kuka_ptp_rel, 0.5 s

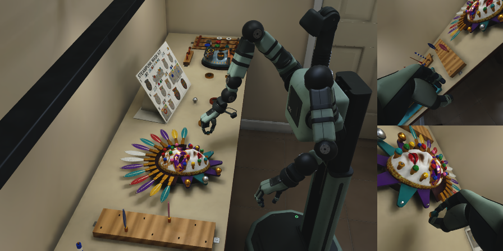R joints 143 0 14 128 10 22 2, 469 -130 112, 0 0 -100, 99 13 1, 5, tips 13 26 104, 13 51 105, 5 37 55, -8 36 48. L joints 159 10 -70 123 -57 -17 -49, 353 439 240, 0 1 -100, -98 18 0, 27, tips 13 -20 104, 18 -58 105, 3 -59 105, -10 -59 102. Torso joints 772. Base. Camera 708 1356 1249, -8 -80 -59, -99 11 -1

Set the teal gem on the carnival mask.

R: PTP_REL {A1 -2.97, A2 -10.24, A3 15.33, A4 -14.69, A5 9.93, A6 -11.45, A7 8.07}
R: GRIP(0.6)
L: PTP_REL {A1 0.02, A2 -0.21, A3 0.06, A4 0.10, A5 0.02, A6 0.02, A7 0.10}
L: GRIP(26.3)
